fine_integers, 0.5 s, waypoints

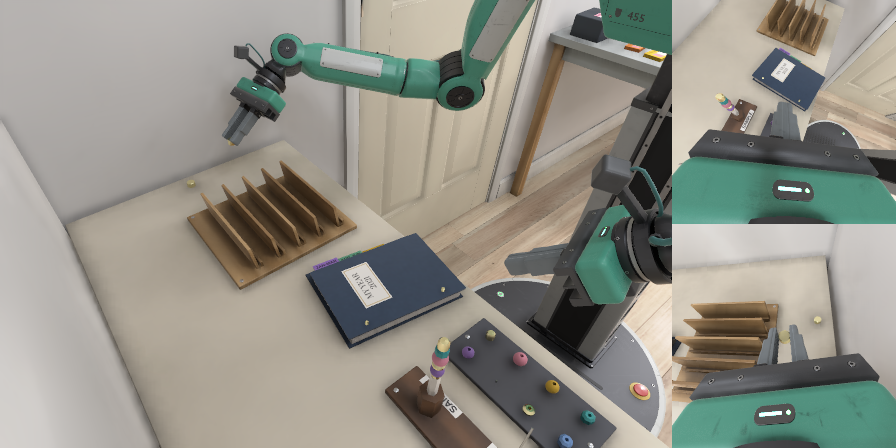R 499 -623 125, 81 8 -58, 11 -99 1, 17. L 460 9 220, 14 -73 -67, -98 -18 0, 0. Base. Camera 851 151 617, -46 -58 -67, -77 64 -2
49889,-62313,12472,-27473,-1595,-14253,1707,46022,948,22040,19019,-15783,8515,0,0,0,0

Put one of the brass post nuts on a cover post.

51182,-42562,13938,-26508,-4053,-13689,1228,46039,1006,22035,19020,-15781,8518,25,-5,12,3
